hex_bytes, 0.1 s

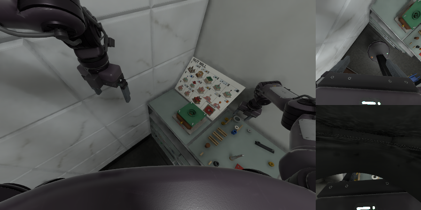R 580 680 378, 0 100 0, 77 -1 -63, 65. L -164 303 258, 0 100 0, 95 0 -30, 110. Base. Camera 743, 0 82 58, 100 0 0

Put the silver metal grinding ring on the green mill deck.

80080080080080080068D800800800800800800000800800800
